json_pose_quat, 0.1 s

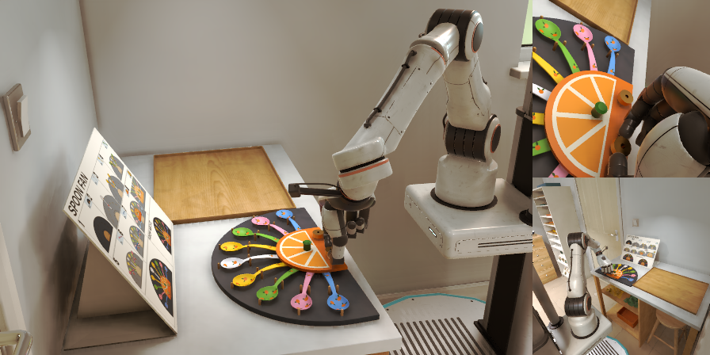R 492 297 31, 2 0 -100, -10 -100 0, 10, tips 24 43 154, 25 86 157, 9 62 105, -14 57 93, -30 55 84. Base. Camera 732 1252 627, -10 -91 -39, -99 12 -2
{"arm": {"position": [0.492, 0.297, 0.031], "rotation": [0.001, -0.999, 0.049, -0.009], "gripper": 0.010, "thumb": [0.024, 0.043, 0.154], "index": [0.025, 0.086, 0.157], "middle": [0.009, 0.062, 0.105], "ring": [-0.014, 0.057, 0.093], "little": [-0.030, 0.055, 0.084]}, "base": [0.000, 0.000, 0.000]}

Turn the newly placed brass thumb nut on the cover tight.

{"arm": {"position": [0.493, 0.298, 0.030], "rotation": [0.001, -0.973, 0.233, -0.005], "gripper": 0.000, "thumb": [0.025, 0.050, 0.153], "index": [0.025, 0.081, 0.155], "middle": [0.009, 0.061, 0.100], "ring": [-0.014, 0.057, 0.089], "little": [-0.029, 0.056, 0.080]}}
